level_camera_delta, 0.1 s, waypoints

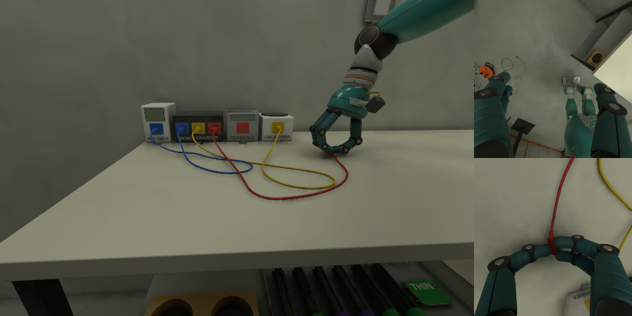R 214 145 442, -26 97 -4, -95 -26 -15, 4, tips 0 -11 129, 12 10 131, -12 10 131. L -502 -182 84, 0 100 0, 83 0 56, 126, tips 0 75 145, 12 -74 147, -12 -74 147. Base. Head -34 20. Camera 154, 0 34 94, 100 0 0

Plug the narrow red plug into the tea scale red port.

R493504499506500491499t500499500i500500500m500500500 L500500500 B500500500 E503500
